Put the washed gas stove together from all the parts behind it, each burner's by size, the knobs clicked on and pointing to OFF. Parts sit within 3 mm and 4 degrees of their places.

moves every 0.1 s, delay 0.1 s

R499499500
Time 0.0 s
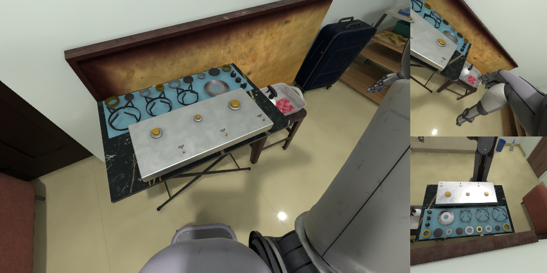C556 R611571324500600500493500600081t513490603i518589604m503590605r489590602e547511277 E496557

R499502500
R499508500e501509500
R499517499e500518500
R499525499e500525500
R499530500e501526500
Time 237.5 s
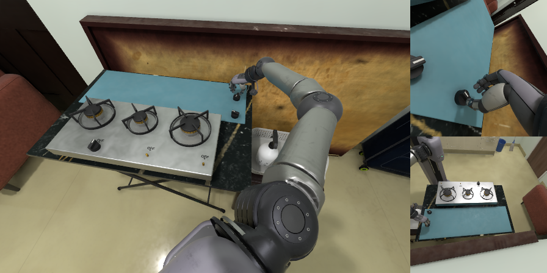C555 R537630408512597520414500550025t513521605i517558605m504558605r490559602e567570318 E460555

R499510499
R500507499
R500504499
hold
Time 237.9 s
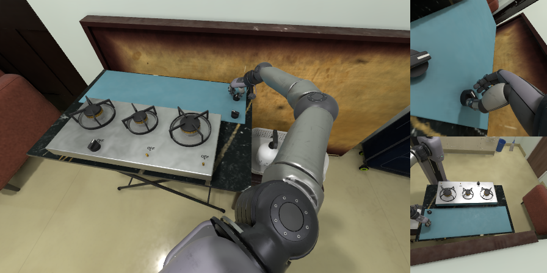C555 R537634408512597520414500550025t513521605i517558605m504558605r490559602e566571319 E460555

hold
hold
R499498499499499501500t500506500i501497500m500496500r500496500
R499498500499498501500t500507500i501496500m500495500
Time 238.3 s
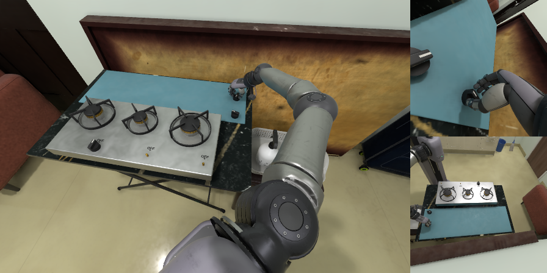C555 R537635408512597520413500550025t513521605i517558605m504558605r490559602e565571319 E460555

R499498500t500507500i500496500m500495500r500496500
Rt500506500i500496500m500495500r500496500
Rt500506500i500496500m500495500r500496500
Rt500506500i500496500m500495500r500496500
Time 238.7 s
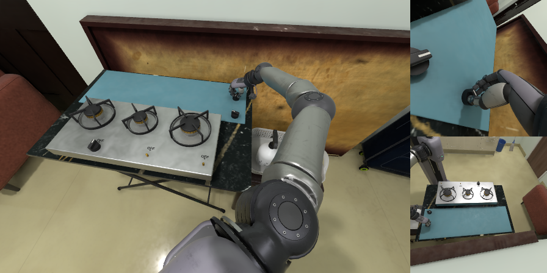C555 R537635408510598519413500549011t513529605i518553605m504552605r490554602e565571320 E460555

Rt500501499i500495500m500494499r500496500
Rt500506498i500498499m500499499r500495500
Rt501511495i500496498m500498498
Rt501517494i499495498m500498498r500497500
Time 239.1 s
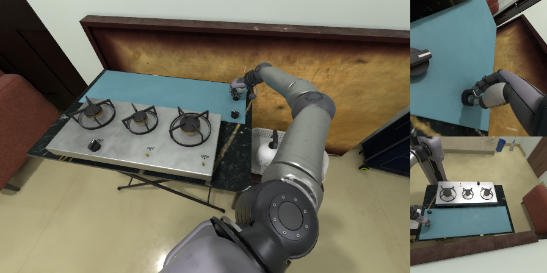C555 R537635408511598519413500549009t513529605i518551605m503550606r490548602e565571320 E460555

Rt501515495
R499498499t501513496i499493498r500498499
R500492499t500512496i500492497m500495498
R499485498
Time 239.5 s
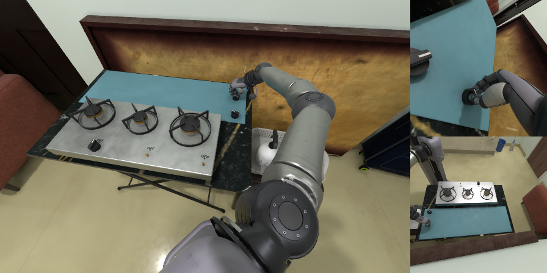C555 R537634408511598519413500549007t514532604i517553605m503551605r489547602e565571320 E460555

R496473496500503500500
R492465492500506500500
R486461485500512500500
R481462480500517500500
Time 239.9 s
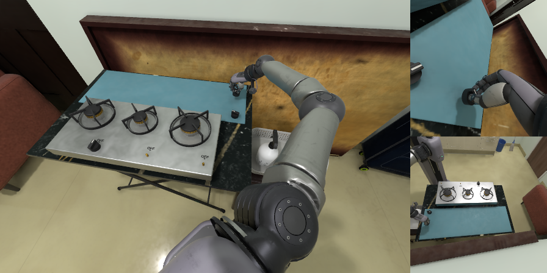C555 R536625406511598518415500553007t513532605i518552605m503550605r489547602e568570318 E460555

R477466477500520500500
R476471476500522500500
R475476476500522500500
R476480476501523500500
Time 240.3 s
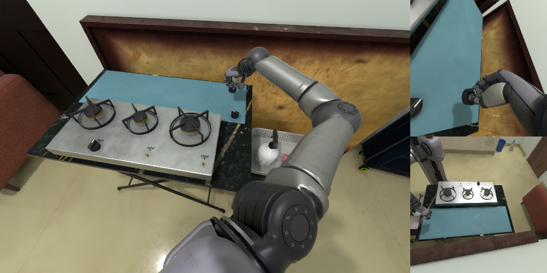C555 R528614398516598515430500572007t513532605i518552605m503550605r489547602e575571312 E460555

R476482477501522500500
R476484477500522500500
R475485476500522500500
R475487476500522500500
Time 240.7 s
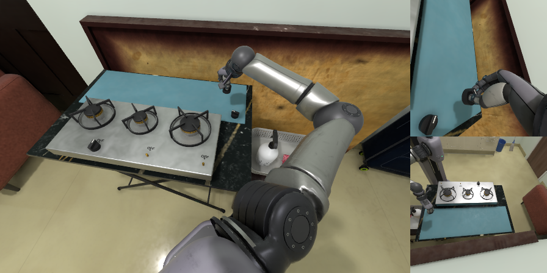C555 R519607390519598511453500588007t513532605i518552605m503550605r489547602e575571311 E460555

R475488476500522500500
R476489476500522500500e486490513
R476490476500522500500e482489514
R476491476499522500500t499512496e480490515
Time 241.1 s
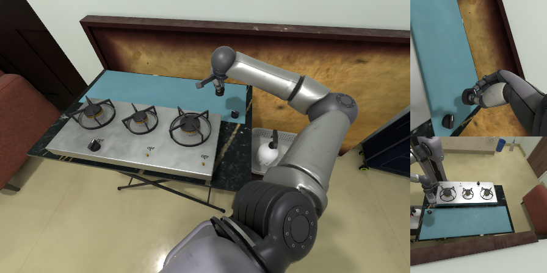C555 R511603381522597505478500598007t513532605i518552605m503550605r489547602e571567315 E460555

R475491476500522500500
R475492476500522500500
R476493476500522500500
R476493476500521500500
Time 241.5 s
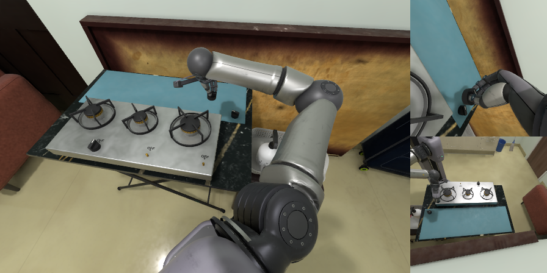C555 R502600372522598499506500600007t513531605i518552605m503550605r489547602e563563320 E460555

R476494475500521500500
R476494475500522500500
R476495476500522500500e467482509
R476495476499522500500e467478506
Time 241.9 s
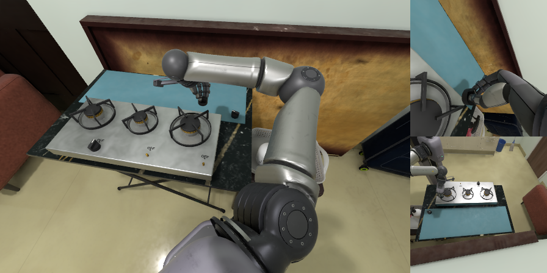C555 R494598363521598493533500595007t513531605i518552605m503550605r489547602e552558325 E460555

R476495476500522500500e466478504
R477495476500522500500e466479502
R477496476500521500500e465482501
R477497476500522500500e466482499
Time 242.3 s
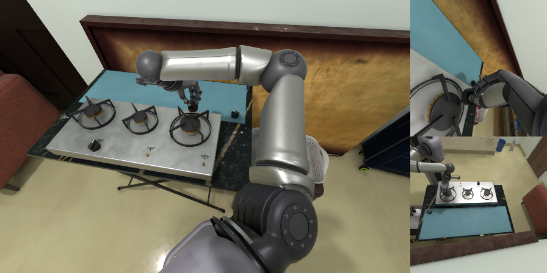C555 R485597355518598488557500582007t513531605i518552605m503550605r489547602e540550327 E460555

R476498476500522500500e466483497
R477498475500522500500e466483495
R477498475500521500500e468486494
R477499475500521500500e469488493
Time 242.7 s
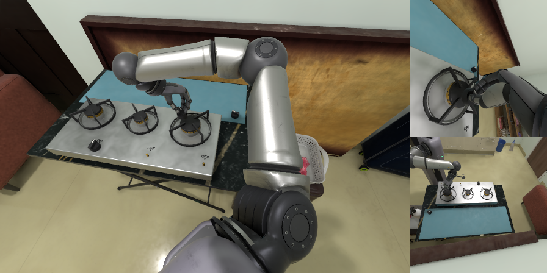C555 R477597346514598483577500563007t513531605i518552605m503550605r489547602e527544326 E460555

R477500476500521500500e469489492
R476501476500522500500e470489490
R476502475500522500500e471490489
R477503475500522500500e472491489
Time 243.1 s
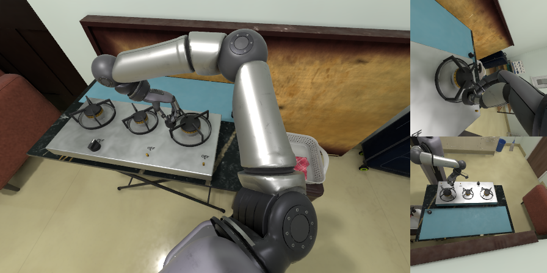C555 R468597337509598480592500540007t513531605i518552605m503550605r489547602e516539323 E460555

R477504475500521500500e473492488
R477505475500521500500e474493487
R477507475500522500500e474493486
R477510475500522501500e474492484
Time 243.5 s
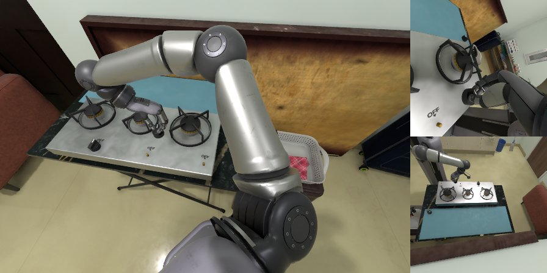C555 R460599328504598478599499514007t513531605i518552605m503550605r489547602e506536319 E460555

R478514476500521501500e473494483
R479518478500519500500e474498484
R484520483500514500500e478501488
R490520489500509500500e484501491
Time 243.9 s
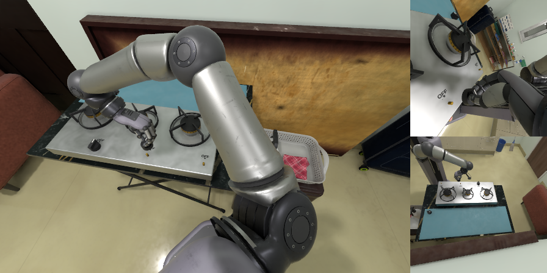C555 R452604320498598478599500489007t513531605i518552605m503550605r489547602e496534313 E460555

R496513495e491500494
R499506498
hold
hold
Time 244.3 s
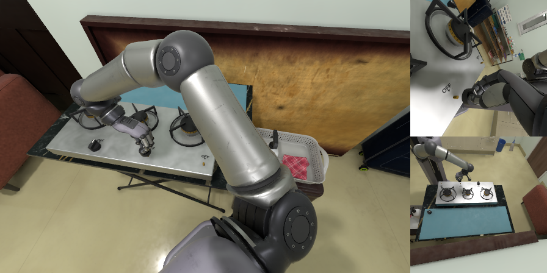C555 R450609318497598478599500483007t513531605i518552605m503550605r489547602e491535310 E460555

hold
hold
hold
R501499499
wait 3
R500500499
R499502500500498500500
R499504501499496500500
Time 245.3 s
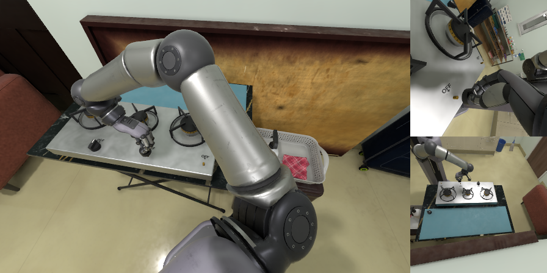C555 R450609318496598478599500483007t513531605i518552605m503550605r489547602e492535310 E460555

R498505501499495501500e494501497
R498505501499495501500e493500495
R498505501499494501500e493501496
R498505501499495500500e494502497
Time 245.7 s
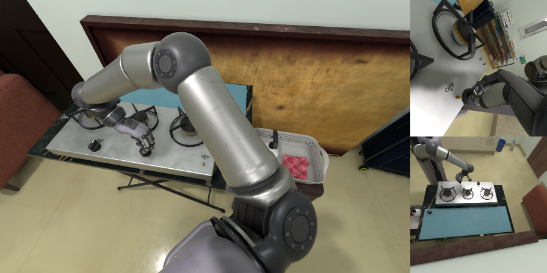C555 R450611319497597477599500489007t513531605i518552605m503550605r489547602e490535310 E460555

R498506501499496500500e493503497
R498506501499497500500t498512495i500493498e494502496
R499506501499497501500e494502497
R499506501499496501500e495501496
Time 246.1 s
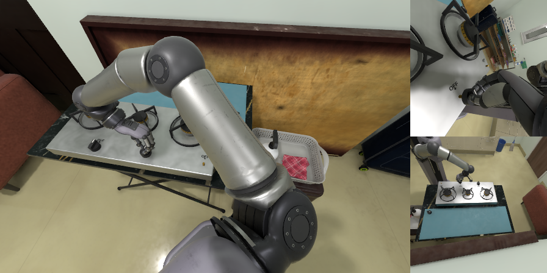C555 R449613320498597475600500494007t513531605i518552605m503550605r489547602e488536308 E460555

R499506500e495502497
R499506499e495502497
R500506499e495502498
R500506499e495501497
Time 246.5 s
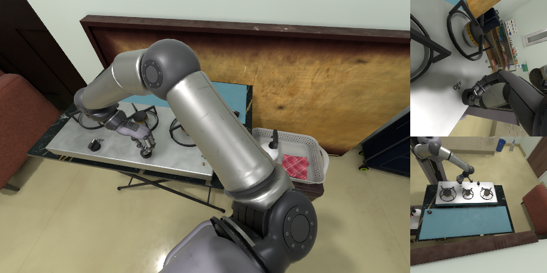C555 R449616320498597474600501498007t512531604i518552605m503550605r489547601e486537307 E460555

R500506499t500512496e495501497
R500505499e495501497
hold
R500501499
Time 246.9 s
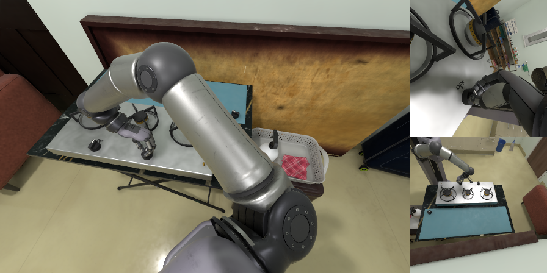C555 R449618320498597474600501498007t512531604i518552605m503550605r489547601e484537306 E460555

hold
hold
R500504499t501513496r500500501
R500509499
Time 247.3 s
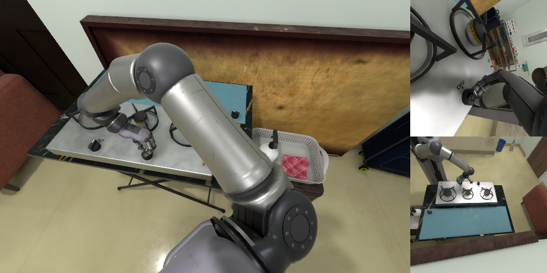C555 R449618320498597474600501498007t512531604i518551605m503550605r489546601e484537306 E460555

R500512499
R500516499t502514495m500497499
R500517499
R499518499
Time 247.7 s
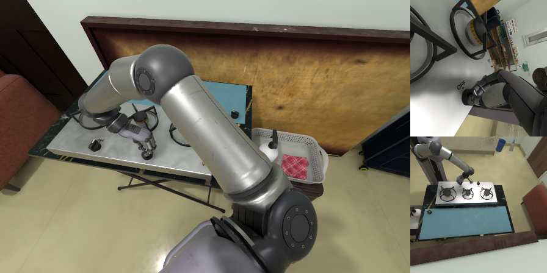C555 R448619321498597474600501498008t512530605i518551604m503550605r489545601e483538307 E460555

hold
R499517499
R499513499
R499508499
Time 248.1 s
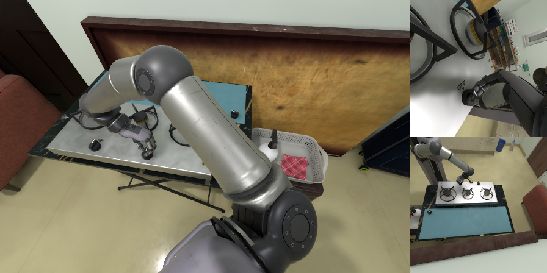C555 R448619321498597474600501498008t512530605i518550604m503549605r489545601e483538307 E460555

R499503499
R499499499
R499498499r500500501
R500497499
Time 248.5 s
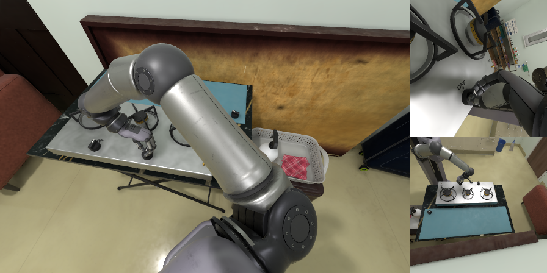C555 R449619320498596474600501498008t513530605i518551605m503550605r489546601e484537306 E460555

hold
Rm501496498r500498499
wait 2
R500498499t500507498i500497499m500498499r500499500
R500499499t499500500i500501500m499500500r500500501
Rt500498500i500502500m499502500r500502500
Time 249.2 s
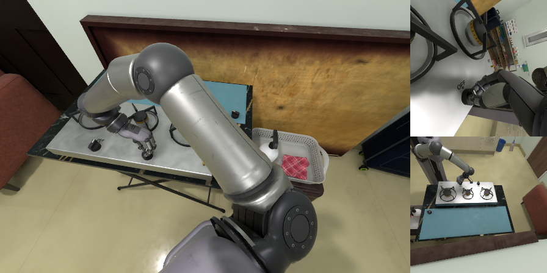C555 R449619320498597474600501498009t513530605i518552605m503550605r489545602e484537305 E460555

Rt500497500i500503500m500503500r500503500
R500499499t500497500i500504500m500504500r500505500
R500497499t500492500i500507500m500507500r500511500
R500491499i500504500r500510500
R501484499i500501501r500508500e500490491
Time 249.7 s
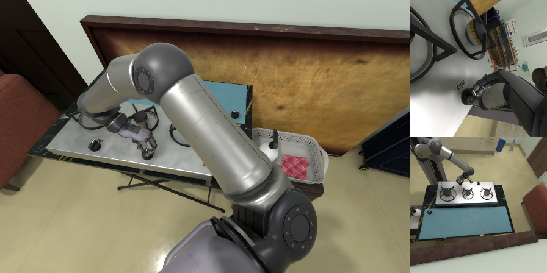C555 R449618320498597474600501498017t513526605i518556605m503555606r489551602e484537305 E460555

R505475503500498500500
R512469507501495500500i500499500
R524469517501491500500m501500500
R536474525501487500500
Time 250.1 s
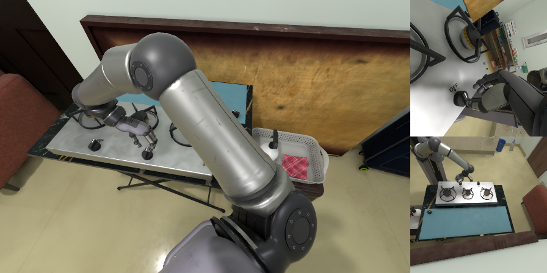C555 R450610321499597474600501500025t513521605i518558606m503559605r489558602e486532303 E460555

R544481532500484500500e533480506
R548486534500483500500e535482508
R549491534501482500500e536485508
R549494534501482499500e535487507
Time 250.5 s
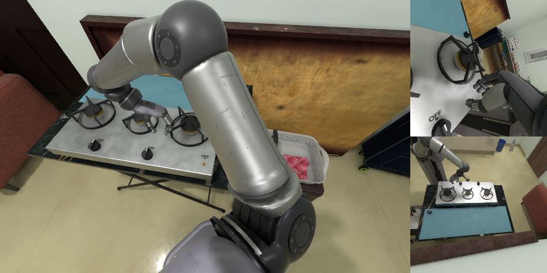C555 R465603332503597475598502518025t513520605i518558605m504559605r489559602e497524304 E460555

R548497534501482499500e535490506
R548498535501482500500e535492506
R549500535501482500500e536494505
R549502535501482500500e536496505
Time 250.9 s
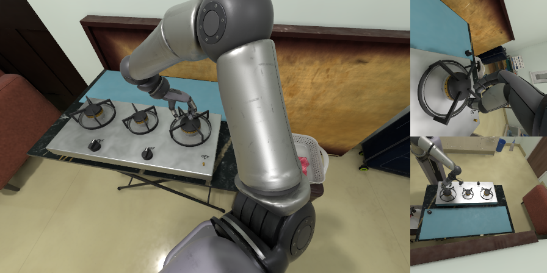C555 R483601345509597477592501540025t513520605i518558605m504559606r489559602e510520306 E460555

R548504534501482500500e536498505
R548505534501482500500e536500505
R548507534501482500500e535503504
R548510533501482500500e534505504
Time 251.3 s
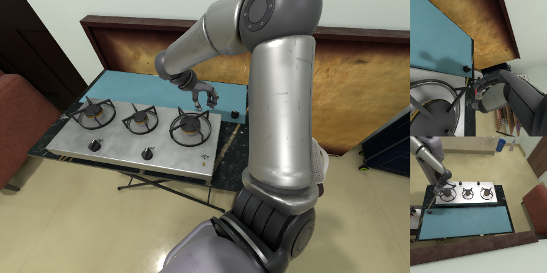C555 R501603358513597480580502559025t513520605i518558605m504559606r489559602e523519308 E460555

R547513533502482500500e533508505
R546516533502483500500e532510506
R545521532501484500500e529514508
R542526529501485500500e525516510
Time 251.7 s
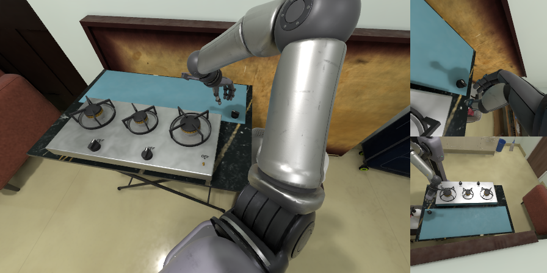C555 R518607371517597484565501576025t513520605i518558605m504559605r489559602e535521310 E460555

R533531523501488500500e517518512
R523533516501491500500e509518513
R512529508e502516512
R505522503
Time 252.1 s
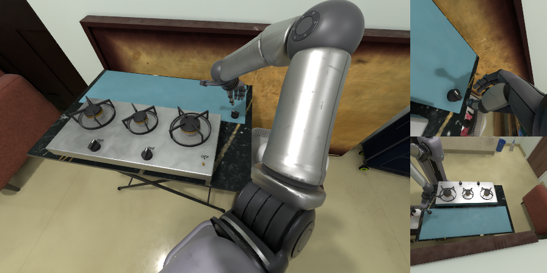C555 R531618380519597488552501585025t513520605i518558605m504559605r489559602e542528314 E460555

R500513500
hold
hold
hold
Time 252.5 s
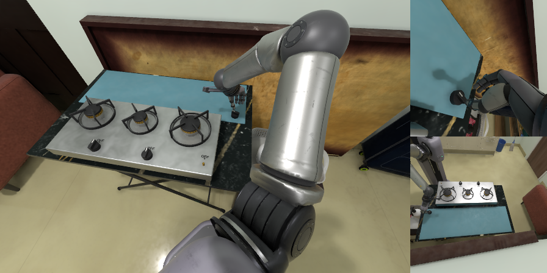C555 R532624381519597488551501586025t513520605i518558605m504559606r489559602e541531317 E460555

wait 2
R500506499500499499500
R500512499
R500517499
R500517499500499500500
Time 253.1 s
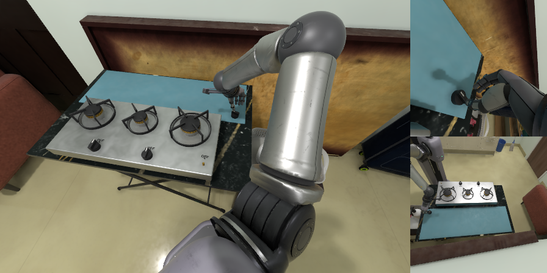C555 R532626381520597488550500587025t513520605i518558605m504559605r489559602e540532318 E460555

R500516499
R500513499
R500510499
R499507499e501506504
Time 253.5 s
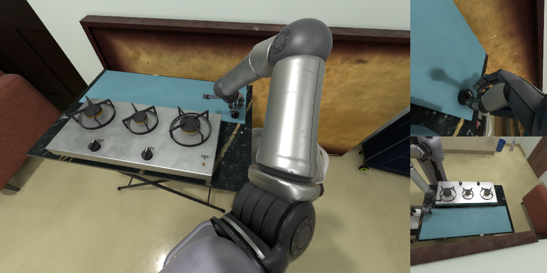C555 R532633381520597488549500587025t513520605i518558605m504559606r489559602e539535320 E460555

R499504499501500500500
hold
R500500499
hold
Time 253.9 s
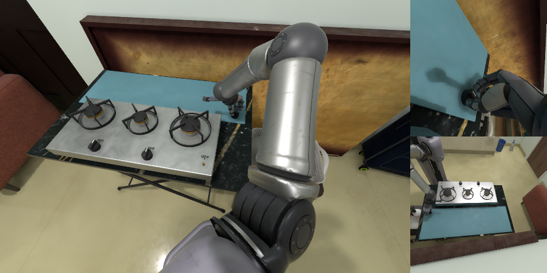C555 R532635381520597489549500587025t513520605i518558605m504559605r489559602e539536321 E460555

hold
R500499500500499500500t500506500i500496500m500495500r500495500
hold
R500499500500499500500t500506500i500496500m500494500
Rt500506500i500495500m500494500r500495500
Rt500506500m500494500r500495500
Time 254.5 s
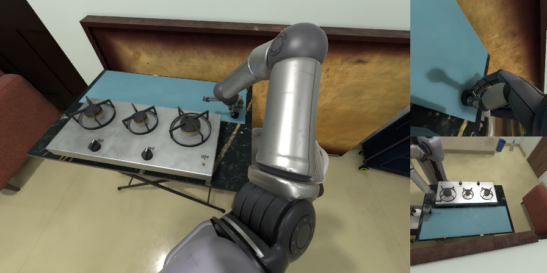C555 R532635381520597489549500587016t513525605i518554605m504554606r489554602e539536321 E460555

Rt500506500i500495500m500494500r500495500
Ri499500500m500498500r500495500
Rt500507498i499497499m500498499r500495500
Rt501511496i499494498m500497498
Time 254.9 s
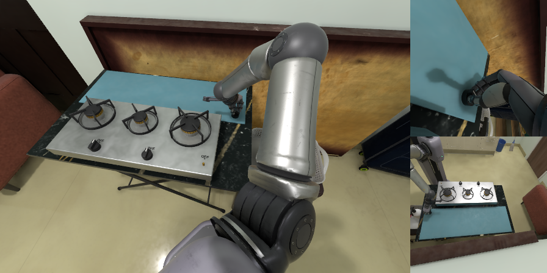C555 R532635382520597489548500588010t513528606i518551606m504550606r489549602e539536321 E460555

Rt501515494i500492497m500495497r501498499
Rr501498499
R500498499t500514495i500491497m500494498
R499493499r500499500
